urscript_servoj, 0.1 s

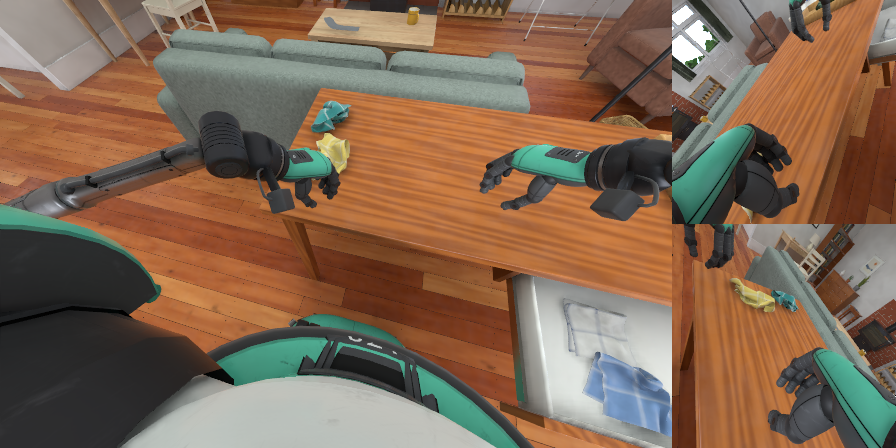R joints 43 77 -43 123 82 -49 -7, 450 -205 914, 6 6 -100, 68 72 9, 30, tips 15 24 124, 22 70 126, 4 70 125, -12 69 122, -28 72 110. L joints 27 69 -35 141 52 -59 23, 378 134 892, 3 -4 -100, -77 63 -5, 24, tips 15 -27 124, 21 -66 125, 4 -66 125, -12 -66 122, -27 -69 110. Torso joints 242. Base. Head 15 54. Camera 122 19 1276, 46 15 -87, 26 -97 -3
servoj([0.7556, 1.3431, -0.7560, 2.1553, 1.4316, -0.8480, -0.1136]) # right
rq_move(174) # right
set_thumb([0.015, 0.024, 0.124]) # right
set_index([0.022, 0.070, 0.126]) # right
set_middle([0.004, 0.070, 0.125]) # right
set_ring([-0.012, 0.069, 0.122]) # right
set_little([-0.028, 0.072, 0.110]) # right
servoj([0.4696, 1.1999, -0.6142, 2.4561, 0.9134, -1.0316, 0.4080]) # left
rq_move(191) # left
set_thumb([0.015, -0.027, 0.124]) # left
set_index([0.021, -0.066, 0.125]) # left
set_middle([0.004, -0.066, 0.125]) # left
set_ring([-0.012, -0.066, 0.122]) # left
set_little([-0.027, -0.069, 0.110]) # left
set_torso([0.242])
set_base([0.000, 0.000, 0.0000])
set_head([0.2627, 0.9422])

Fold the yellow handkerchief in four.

servoj([0.7842, 1.2694, -0.7624, 2.1151, 1.4164, -0.8954, -0.1346]) # right
rq_move(173) # right
set_ring([-0.013, 0.070, 0.122]) # right
set_little([-0.028, 0.071, 0.109]) # right
servoj([0.4506, 1.2477, -0.5706, 2.3996, 0.9101, -1.0044, 0.4714]) # left
set_index([0.021, -0.067, 0.126]) # left
set_little([-0.028, -0.068, 0.110]) # left
